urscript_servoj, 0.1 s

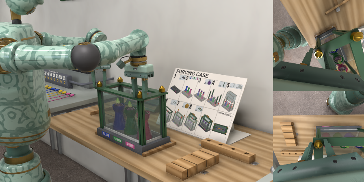R joints 97 29 -87 85 -129 114 152, 536 -146 247, 0 -1 -100, -72 69 -1, 35. L joints 86 30 -75 121 133 -129 -141, 375 96 246, -1 1 -100, 99 -13 -1, 36. Torso joints 340. Base. Camera 417 -1482 600, 8 97 -24, 99 -9 -5
servoj([1.6843, 0.5033, -1.5142, 1.4795, -2.2449, 1.9934, 2.6496]) # right
rq_move(173) # right
servoj([1.4959, 0.5301, -1.3118, 2.1142, 2.3289, -2.2598, -2.4685]) # left
rq_move(171) # left
set_torso([0.340])
set_base([0.000, 0.000, 0.0000])

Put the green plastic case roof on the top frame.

servoj([1.6917, 0.5023, -1.5145, 1.4780, -2.2422, 1.9994, 2.6458]) # right
servoj([1.5062, 0.5298, -1.3104, 2.1118, 2.3412, -2.2617, -2.4717]) # left
set_base([0.000, 0.000, 0.0005])
